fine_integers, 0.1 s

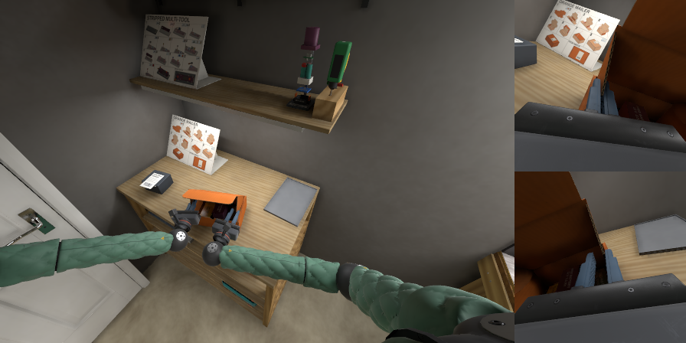R 698 3 120, 89 -45 -5, -45 -89 -10, 18. L 797 197 119, 97 -23 -3, -23 -97 10, 2. Base. Camera 148 -11 852, 74 -12 -66, -16 -99 0
69797,293,11975,20272,-5843,19776,1848,79741,19671,11859,20995,-1382,20092,234,0,0,0

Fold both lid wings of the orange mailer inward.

66038,419,13184,20924,-4740,19352,1831,79692,19775,11712,21077,-1399,20009,0,11,-2,2
